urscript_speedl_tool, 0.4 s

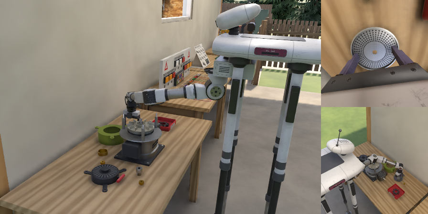R -179 833 1924, 0 100 1, 94 0 -34, 94. Base. Camera 850, 1 33 94, 100 -3 0

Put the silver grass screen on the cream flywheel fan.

speedl(in_tool([0.001, 0.001, 0.004, 0.00, 0.00, 0.00]), a=5)
rq_move(2)
set_base([0.000, 0.000, 0.000])
